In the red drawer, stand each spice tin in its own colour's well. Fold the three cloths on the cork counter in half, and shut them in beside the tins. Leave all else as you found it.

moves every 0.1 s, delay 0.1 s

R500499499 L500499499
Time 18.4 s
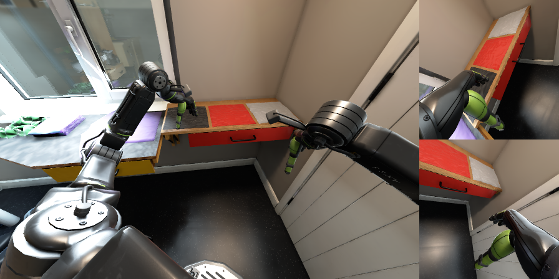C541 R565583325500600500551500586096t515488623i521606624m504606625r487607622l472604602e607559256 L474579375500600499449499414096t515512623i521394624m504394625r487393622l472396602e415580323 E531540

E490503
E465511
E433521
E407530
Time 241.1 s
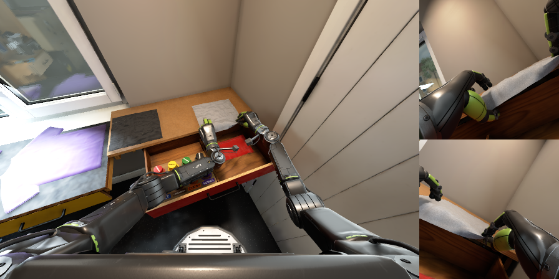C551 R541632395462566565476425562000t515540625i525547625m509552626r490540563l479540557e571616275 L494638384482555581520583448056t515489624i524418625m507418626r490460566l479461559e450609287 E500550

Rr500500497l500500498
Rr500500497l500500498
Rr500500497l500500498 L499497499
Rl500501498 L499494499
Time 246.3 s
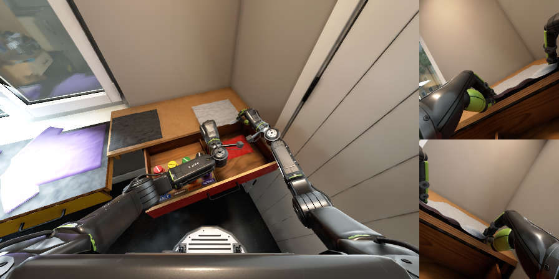C551 R540626394463568563476428564000t514541624i524547625m509551626r490543556l478542551e578613276 L497627377485566573524574438000t515461625i524453625m505453626r490460560l479460554e445611286 E500550

R499481499498500500500 L499482499497500499500r500499497l500499498
R499482498 L499483499497500498500l500499498
R498483498499500499500 L499485499497500499500
R499486499499500499500 L499487499498500499500r500499499l500499499
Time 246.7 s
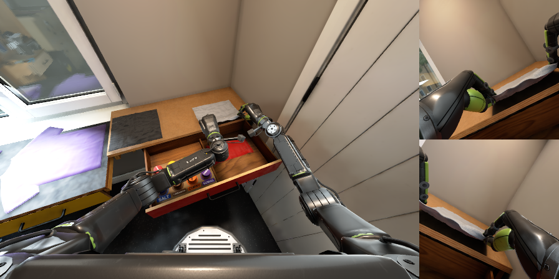C551 R540619394464570561475429566000t513540624i523547625m509551626r490543556l478542551e581611276 L497620377487570570525571434000t515461625i524452625m505453626r490459557l478459552e444609287 E500550

R499489499 L499490499499500499500
R499494499 L499494499r500499499
Lr499499499
hold
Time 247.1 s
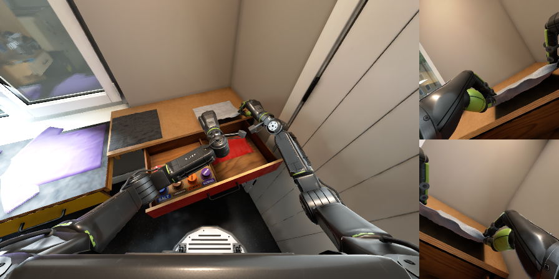C551 R540616394464571561475430567000t513540624i523547625m509551626r490543556l478542551e581611277 L497617377487571569526570433000t515461625i524452625m505453626r490458556l478458551e444609288 E500550

hold
R498493500499499499500 L499493501499500500500r500499500
R498486501498499499500 L498487502498500499500e499494507
R498479503497500499500 L498480502498500499500e499491509
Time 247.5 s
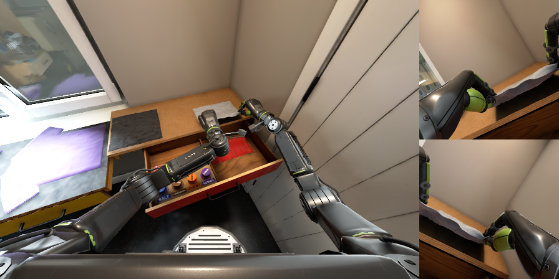C551 R540613395464572559474431568000t513540624i523547625m509551626r490543556l478542551e581610278 L497614378487572568526569432000t515461625i524452625m505453626r490457556l478458551e444608289 E500550

R497474503497500499500 L497476503497500499500
R497470503497500499500 L497471504496500499500
R497469503496500498500 L497470503496500499500
R498468502496500498500 L498469501497500498500
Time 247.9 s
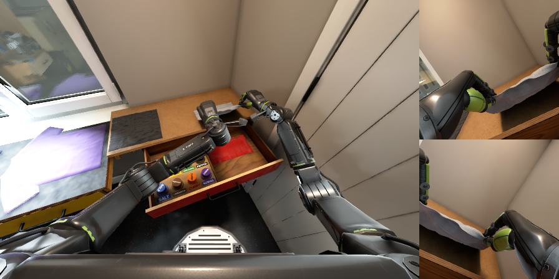C551 R540602396466576555473435571000t513540625i523547625m509551626r490543556l478542551e580606283 L496603379488576564527564429000t515461625i524452625m505453626r490457556l478458551e445603293 E500550

R499468501496500498500 L498468500497500498500
R499466500496500499500 L499466500496500499500e505484513
R499463499497500499500 L499464499496500499500e505481514
R499461498497500498500 L499462498496500499500
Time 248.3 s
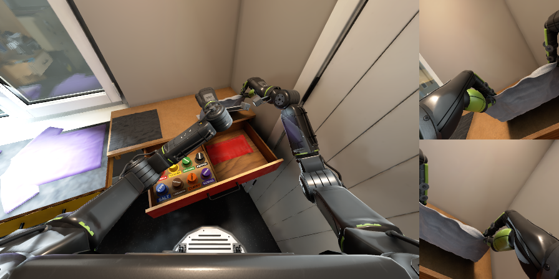C551 R539588396467579551472440575000t513540625i523547625m509551626r490543556l478542551e580599290 L496589380490580560529560425000t515461625i524452625m505453626r490457556l478458551e447597298 E500550

R499462497497500498500 L499462497497500498500
R500464497496500498500 L500465497497500498500e504477514
R500470496496500498500 L500471496496500499500e499475515
R500481495497500499500 L500481495497500499500e500482510
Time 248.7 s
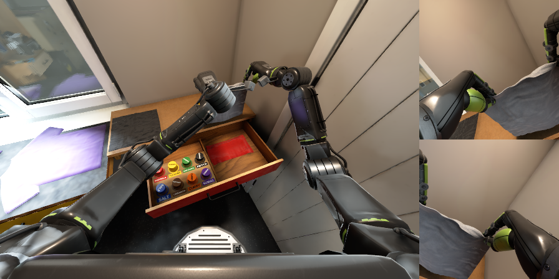C551 R540574395469583547470445578000t513540624i523547625m509551626r490543556l478542551e581591296 L497575379492583555530555422000t515461625i524452625m505453626r490457556l478458551e449588304 E500550

R501490492498500499500 L501490492497500499500e502492504
R505497485498500499500 L505497485498500499500e501496502
R509501476 L508501476e499497502
R511503469498500500500 L510503469499500499500e501501499
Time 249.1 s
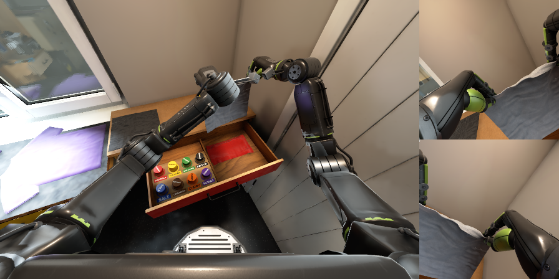C551 R542572389470585544470448580000t513540624i523547625m509551626r490543556l478542551e585591293 L499573372493585553531552420000t515461625i524452625m505453626r490457556l478458551e449585305 E500550

R512504466 L511504466498500499500e503500500
R512505468498499499500 L511506467e502498501
R511507470 L510508470498500500500e504499500
R509508473498500499500 L509509473498500499500e506503498
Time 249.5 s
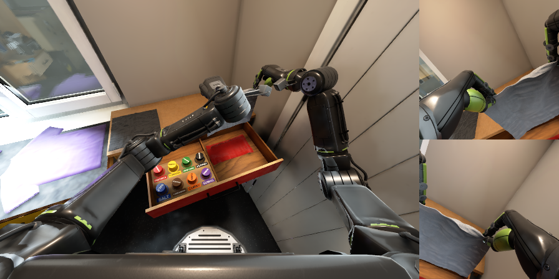C551 R547575376471586542469450581000t513540624i523547625m509551626r490543556l478542551e592596285 L504576359494586551531551419000t515461625i524452625m505453626r490457556l478458551e449585305 E500550

R508511475 L509511475498500499500e516520488
R508513477498500500500 L507513477498500499500e523532478
R507513479 L506513479498500499500e523532475
R505511484499499499500 L504511484e516522481
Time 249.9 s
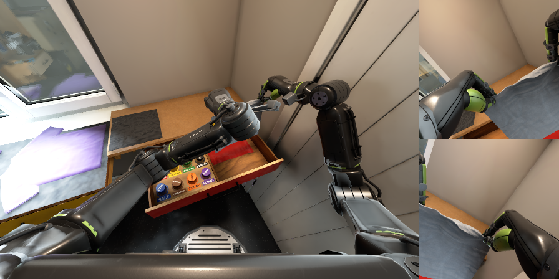C551 R551581366471587541469452582000t513540624i523547625m509551626r490543556l478542551e597601276 L508582349495587549531548418000t515461625i524452625m505453626r490457556l478458551e457596298 E500550

R503508488 L502508488499500500500e510514487
R501504494499500499500 L500504494
hold
hold
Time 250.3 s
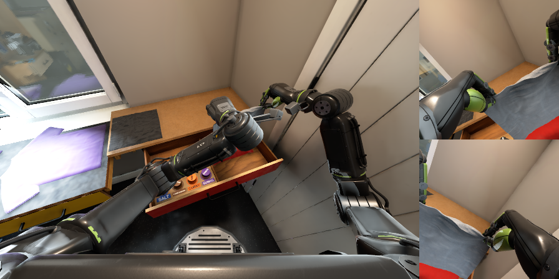C551 R552583363472588539468453582000t513540624i523547625m509551626r490543556l478542551e599602273 L509584346495588548531547417000t515461625i524452625m505453626r490457556l478458551e459600294 E500550

R500498499
hold
hold
hold
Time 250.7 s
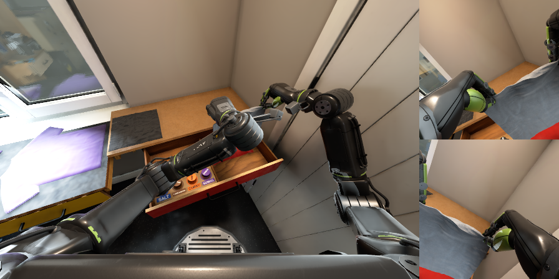C551 R552583363472588539468453582000t513540624i523547625m509551626r490543556l478542551e599602273 L509584346495588548531547417000t515461625i524452625m505453626r490457556l478458551e459600294 E500550

hold
hold
hold
hold
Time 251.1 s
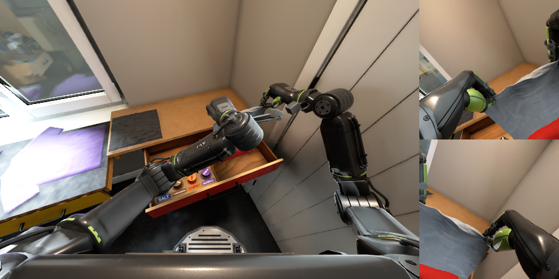C551 R552583363472588539468453582000t513540624i523547625m509551626r490543556l478542551e599602273 L509584346495588548531547417000t515461625i524452625m505453626r490457556l478458551e459600294 E500550

hold
hold
hold
hold
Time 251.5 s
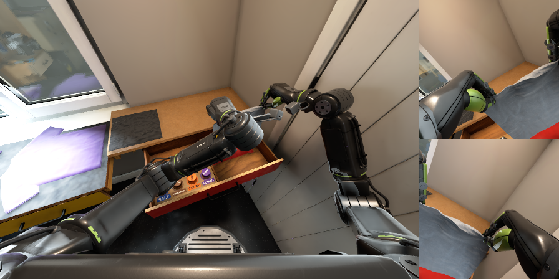C551 R552583363472588539468453582000t513540624i523547625m509551626r490543556l478542551e599602273 L509584346495588548531547417000t515461625i524452625m505453626r490457556l478458551e459600294 E500550

hold
hold
hold
hold
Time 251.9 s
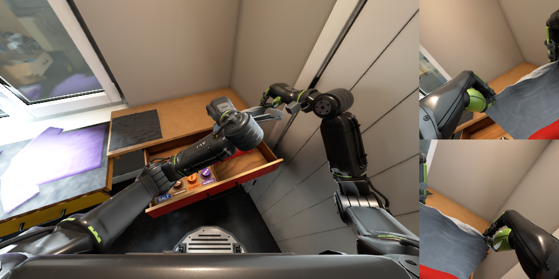C551 R552583363472588539468453582000t513540624i523547625m509551626r490543556l478542551e599602273 L509584346495588548531547417000t515461625i524452625m505453626r490457556l478458551e459600294 E500550

hold
R500502496 L500502495
R501506492 L501507492
R502511489 L502511489e502510490
R502514488 L501514488e501512489
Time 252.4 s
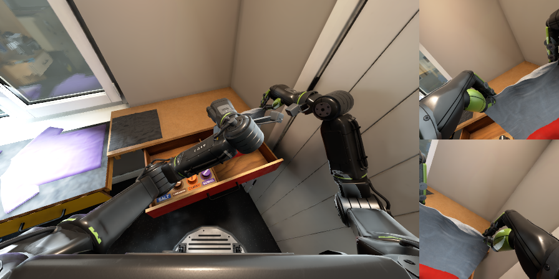C551 R553585361472588539468453582000t513540624i523547625m509551626r490543556l478542551e600603269 L510586344495588548531547417000t515461625i524452625m505453626r490457556l478458551e459602292 E500550

R501518490 L501517490e496509493
R500519493 L500519493e491505498
R499520498 L499520498e488502501
R498521501499500500500 L498522502499500499500e487500503
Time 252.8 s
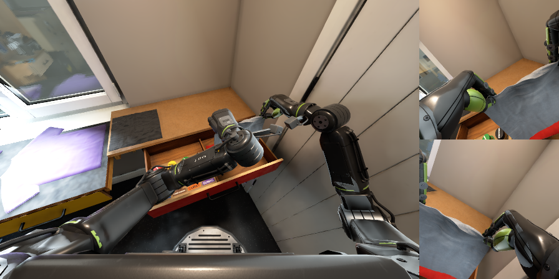C551 R553593358472588539468453582000t513540624i523547625m509551626r490543556l478542551e600607263 L510594341495587548531547418000t515461625i524452625m505453626r490457556l478458551e456605291 E500550

R497521504498500499500 L497521505498500499500e486498505
R496518507 L496518507e487496505
R494516511499500499500 L495516511498500500500e488498503
R493514515499500500500 L493514514
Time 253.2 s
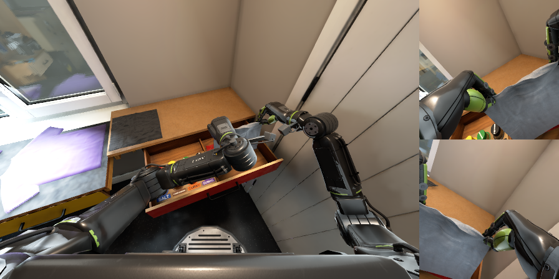C551 R553603360473589538468455583000t513540624i523547625m509551626r490543556l478542551e597610263 L509604344495588546532545417000t515461625i524452625m505453626r490457556l478458551e450604292 E500550

R492513516499500500500 L493513516499500499500
R492513515 L493514516
R493514515499500499500 L493514515
R493514514 L494514514499500499500
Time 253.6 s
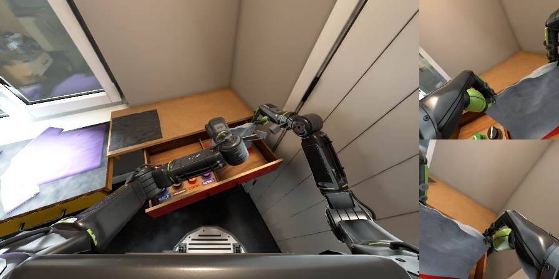C551 R550609367473589536468456584000t513540624i523547625m509551626r490543556l478542551e593610267 L507610351496589545532544416000t515461625i524452625m505453626r490457556l478458551e447606291 E500550

R493513514 L494514514
R493514514499500499500 L493514514499500500500
R494514515 L493515514499500500500
R493515514499500500500 L494515514499500499500
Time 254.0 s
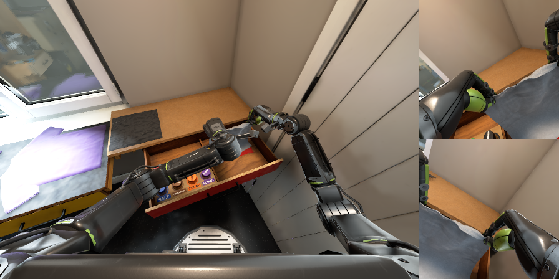C551 R547616374474590535467458585000t513540624i523547625m509551626r490543556l478542551e589610271 L504617357496590543533542415000t515461625i524452625m505453626r490457556l478458551e445606290 E500550

R493514514499500500500 L494514514
R493514514499500499500 L493514515499500500500e494498502
R492514515 L493514516
R492513516 L493513516499500499500
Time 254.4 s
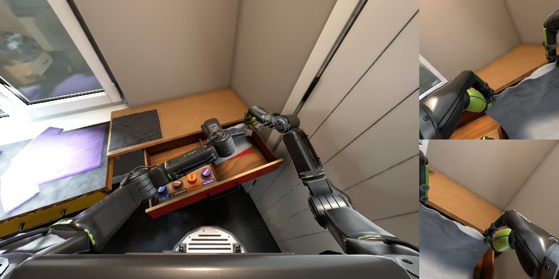C551 R545623381474591533467460585000t513540624i523547625m509551626r490543556l478542551e584610276 L501624364496591542533540415000t515461625i524452625m505453626r490457556l478458551e443606291 E500550

R493514515499500500500 L494513514
R495515512499500499500 L494515512
R496516508499501499500 L496517508499501499500
R497517502498501499500 L498517503498501499500
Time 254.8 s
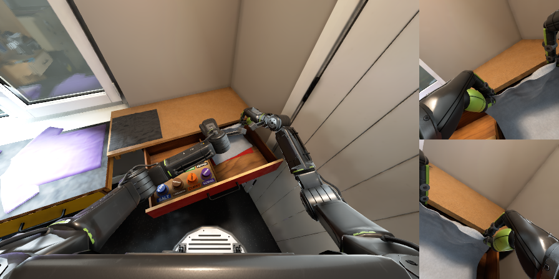C551 R543630387475591532467461586000t513540624i523547625m509551626r490543556l478542551e580609279 L499631370497591541533539414000t515461625i524452625m505453626r490457556l478458551e443606290 E500550

R501512492497500499500 L502512493497500499500
R506507483497500499500 L506507483497500499500
R508505479498500499500 L508505478498500499500e501505495
R508506479498500499500 L507506478498500499500
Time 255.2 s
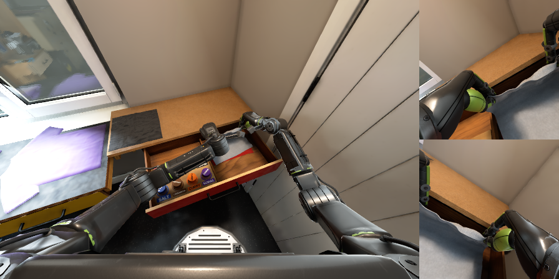C551 R544635383476593528467465588000t513540624i523547625m509551626r490543556l478542551e582611275 L501636366499593537533535412000t515461625i524452625m505453626r490457556l478458551e443609288 E500550

R507508481498500499500 L505508482497500499500
R505509485498500499500 L505509485
R503508488498500499500 L504509488498500499500
R502505491 L502506491
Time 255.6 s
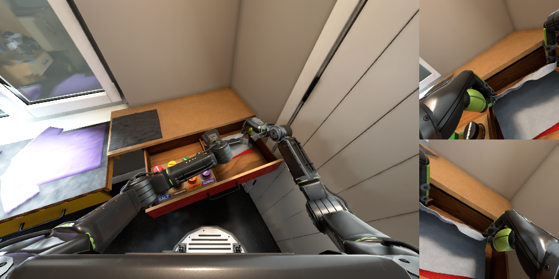C551 R547639376477594525466468589000t513540624i523547625m509551626r490543556l478542551e585613270 L504640359500594534534532411000t515461625i524452625m505453626r490457556l478458551e444611285 E500550

R501503495 L500502495
hold
hold
hold
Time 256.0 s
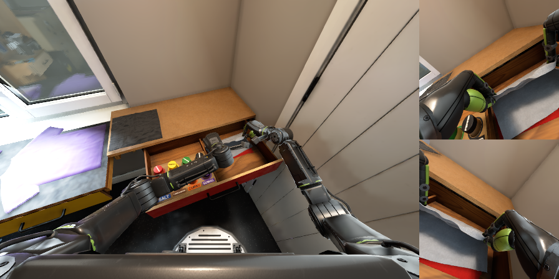C551 R547641374477594525466468589000t513540624i523547625m509551626r490543556l478542551e586614269 L504642357500594533534531411000t515461625i524452625m505453626r490457556l478458551e444612285 E500550

hold
R500500498499500499500 L501501498
R501502497 L502503496
R502505496500500499500 L503505493
R502507495500501498500 L504506492499500499500
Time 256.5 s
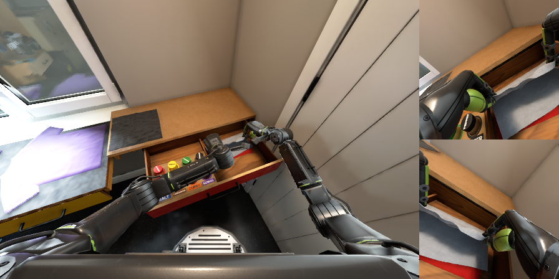C551 R548642373478595524466469589000t513540624i523547625m509551626r490543556l478542551e586614268 L505643356500594533534531411000t515461625i524452625m505453626r490457556l478458551e445612284 E500550

R503508495500501498500 L505507492
R502508495500500498500 L505508492
R503509495500500498500 L504510491499500500500
R502510496500501498500 L504510492
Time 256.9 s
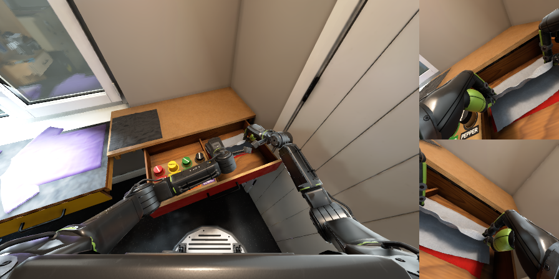C551 R550646371481595524466471589000t513540624i523547625m509551626r490543556l478542551e586615266 L507647352501595532534530411000t515461625i524452625m505453626r490457556l478458551e446614282 E500550

R502510496500501498500 L503510493499500499500
R501509496500500498500 L503511494
R501509496500500498500 L503511494
R501509496 L503509495
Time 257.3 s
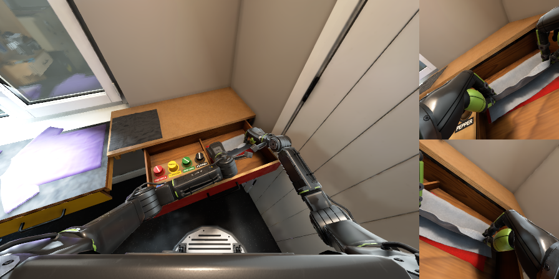C551 R551651370484596524466472590000t513540624i523547625m509551626r490543556l478542551e586616265 L509653350502595531534528410000t515461625i524452625m505453626r490457556l478458551e447616279 E500550

R501507497500500499500 L502507496499500500500
R500504498 L501505497e501499501
L500502498
L499500499
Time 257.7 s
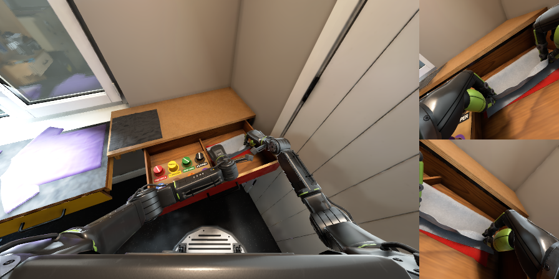C551 R551654369485596524465472590000t513540624i523547625m509551626r490543556l478542551e586616264 L510655349501595530534528410000t515461625i524452625m505453626r490457556l478458551e448616279 E500550

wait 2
Li496510495
Rt503510496i500500499m498498497r500499502l500499501 Lt501490496i499500500m501499498r500501502l500501501
Rt502488500i502519502m499516499r500500504l501499502 L499498499t500511500i501482503m501481501r500501503l501501503
Rt502472501i501529502m499527500r500498507l501498507 Lt499527500i500471501m501471500r500502508l501502507
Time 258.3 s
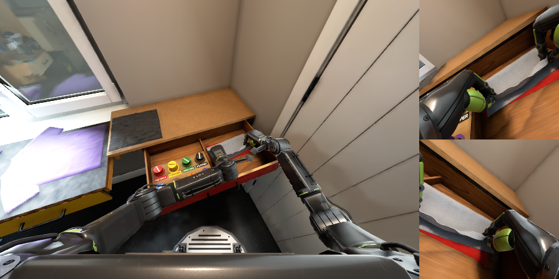C551 R551654369485596524465472590000t514540624i524553626m508555625r490542558l478541552e586616264 L510655349501595530534528410000t516460624i525447626m506447625r490458558l478459552e448616279 E500550

Rt501470501i500529500m499528500r500499505 Lt499530500i499471499m500469500r500502507l501502506
Rt500481500i499519499 Lt500519500m500481499
Rt500493499i500508498m499507499r500500502l500500502 Lr500500502l500500502
Rr500500502 Lt500501500m500499500r500500502
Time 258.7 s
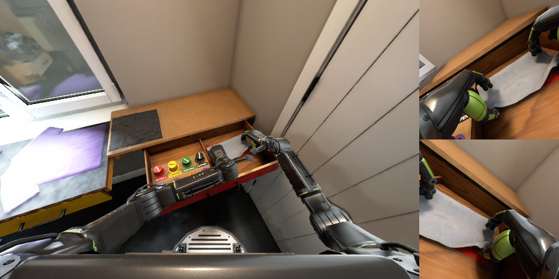C551 R551654369485596524465472590056t515512625i524582626m507583625r490541563l479540558e586616264 L510655349501595530534528410056t515489625i524418625m507417625r490460565l479461559e448616279 E500550

hold
Rr500499501l500499501
Rr500499501
R500498499 L499498500
Rr500500501
R500497499 L499498499
L500498498
